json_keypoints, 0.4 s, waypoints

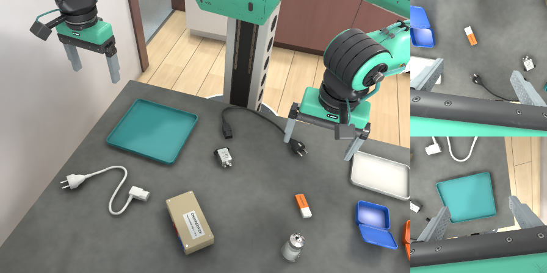R 620 -122 279, 5 0 -100, 6 -100 0, 96. L 570 390 243, -1 0 -100, 8 -100 0, 110. Camera 1025 368 745, -57 -29 -77, -45 89 0
{"right": {"points": [613.6, -121.7, 398.7, 616.1, -63.9, 278.6, 623.1, -180.0, 279.1]}, "left": {"points": [570.5, 390.6, 363.1, 575.3, 325.4, 243.4, 564.5, 454.9, 242.9]}}

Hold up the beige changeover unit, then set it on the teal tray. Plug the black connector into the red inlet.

{"right": {"points": [520.7, -43.6, 345.2, 529.5, 12.3, 227.2, 554.1, -89.1, 227.1]}, "left": {"points": [622.1, 300.1, 326.0, 641.5, 238.7, 206.5, 602.4, 359.5, 205.5]}}
